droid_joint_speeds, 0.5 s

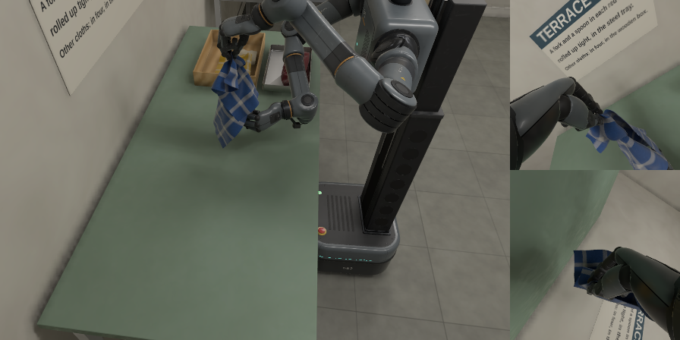R joints 64 12 -101 93 -24 -86 29, 507 152 138, 91 -38 -18, 38 92 0, 0, tips 17 38 125, 24 53 125, 6 50 126, -13 41 58. L joints 52 95 -26 137 72 -71 66, 529 209 416, 21 -9 -97, -98 0 -22, 0, tips 16 -37 125, 24 -51 125, 6 -49 126, -14 -43 56. Torso joints 668. Base. Camera 391 1151 963, 5 -68 -73, -100 -8 1

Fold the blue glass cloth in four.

[0.00, 0.01, 0.00, 0.01, 0.00, 0.00, -0.01, 1.00, 0.000, 0.000, 0.000, 0.000, 0.000, 0.000, 0.000, 0.000, 0.000, 0.000, 0.002, -0.002, 0.00, 0.00, 0.00, 0.00, 0.00, 0.00, 0.00, 0.99, 0.000, 0.000, 0.000, 0.000, 0.000, 0.000, 0.000, 0.000, 0.000, 0.000, 0.000, 0.000, 0.000, 0.000, 0.000, 0.000]
